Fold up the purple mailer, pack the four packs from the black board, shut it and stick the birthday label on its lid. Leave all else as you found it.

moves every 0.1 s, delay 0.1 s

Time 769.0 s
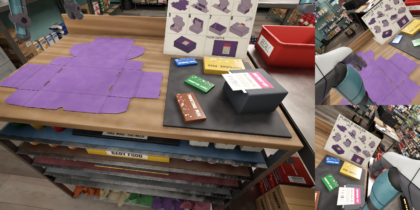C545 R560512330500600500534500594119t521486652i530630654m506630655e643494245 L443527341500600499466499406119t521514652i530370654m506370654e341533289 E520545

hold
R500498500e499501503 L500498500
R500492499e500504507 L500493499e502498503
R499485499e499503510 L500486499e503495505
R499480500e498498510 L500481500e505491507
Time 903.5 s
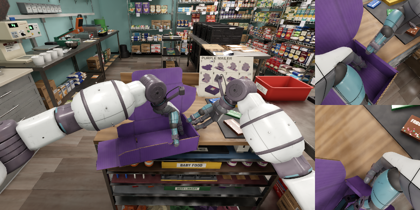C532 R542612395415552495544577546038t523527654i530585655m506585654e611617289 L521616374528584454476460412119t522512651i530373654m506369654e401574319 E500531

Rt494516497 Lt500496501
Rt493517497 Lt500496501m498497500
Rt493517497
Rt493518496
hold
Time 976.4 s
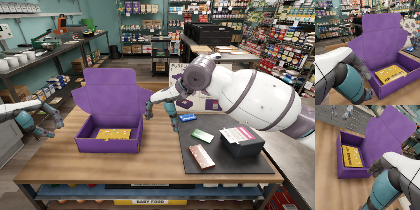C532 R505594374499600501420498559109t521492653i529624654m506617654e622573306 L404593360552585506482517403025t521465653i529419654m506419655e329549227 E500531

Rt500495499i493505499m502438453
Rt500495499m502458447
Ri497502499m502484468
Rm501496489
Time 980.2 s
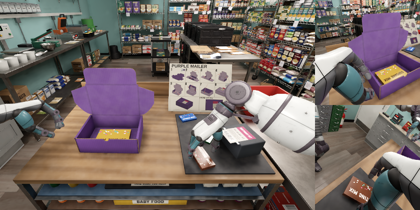C532 R545619355499600499405499470053t522508653i521608654m508555593e641582286 L404594360552585506482517403025t521465653i529419654m506419655e329549227 E500531

R500514501
R500511500
R500506500
R500504500t500503500i500496500
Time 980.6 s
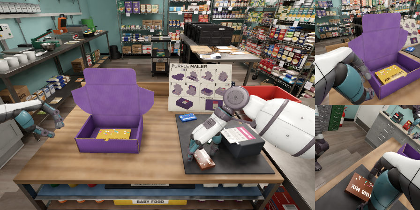C532 R545622356499600500405499470054t521507653i521608654m508555593e641584286 L404594360552585506482518403025t521465653i529419654m506419655e329549227 E500531

R500502501t500507500i500492500
R501501501t500511500i500489500
Rt500512500i501487500
Rt500512500i501489500
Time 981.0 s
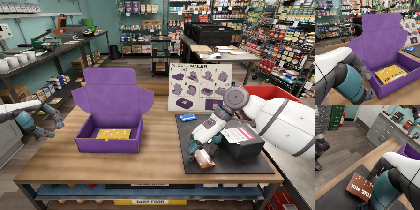C532 R545622356499600500405499470044t521512653i521597654m508555593e640584285 L404594360552585506482517403025t521465653i529419654m506419655e329549227 E500531

R499501499t500511500i500495500
Rt500511500i500503500
Rt501500500i500499500m500500499
R499501500t501503499i501494499m500500496
R499501500t501503499
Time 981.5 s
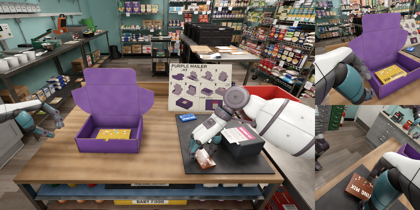C532 R545622356499600500405499470037t521517653i522594654m508555593e640584285 L404594360552585506482517403025t521465653i529419654m506419655e329549227 E500531

Rt500506500i500494500m500500496
Rm500500496
Rm500500496
Rt501508499i501494499m500500496
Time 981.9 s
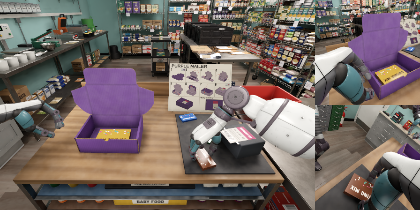C532 R545622356499600500405499470036t521516653i522591655m509555587e640584285 L404594360552585506482518403025t521465653i529419654m506419655e329549227 E500531

Rm500500496
R500494500
R500484500m500501497
R499472501
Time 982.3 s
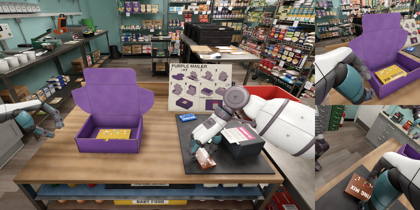C532 R545620356499600500405499470035t522517653i522591655m509555582e641583286 L404594360552585506482517403025t521465653i529419654m506419655e329549227 E500531

R497465501
R493461503
R487462506500501500500e491485516
R478469511500502500500e485487521
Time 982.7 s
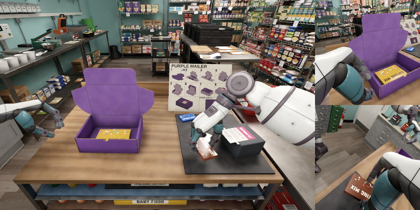C532 R542605357499600500405499470036t522517653i522591655m509556581e638577291 L404593360552585506482517403025t521465653i529419654m506419655e329549227 E500531

R469477515500503500500e479492525
R462485518500505500500e474496526
R458490521500508500500e472497526
R455495522500510500500e470498525
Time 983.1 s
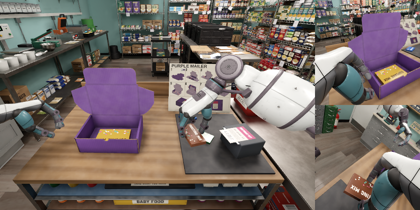C532 R528596364499600500403499476036t522517653i522591655m509556581e627575302 L404594360552585506482517403025t521465653i529419654m506419655e329549227 E500531

R454499521500510500500e470500523
R454497519501509501500e470499521
R453499517501509501500e469499520
R452500514502507500500e468499519
